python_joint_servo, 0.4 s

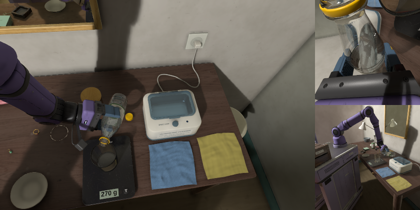R joints 75 59 12 110 -112 68 62, 342 -693 121, -60 -67 -45, 15 46 -88, 62. Camera 61 -540 739, 29 -42 -86, -75 -66 7
arm.servo_j([1.315, 1.026, 0.206, 1.919, -1.946, 1.186, 1.089])
arm.gripper.move(0.062)

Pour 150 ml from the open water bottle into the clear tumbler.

arm.servo_j([1.319, 1.011, 0.203, 1.964, -2.027, 1.217, 1.259])
arm.gripper.move(0.060)
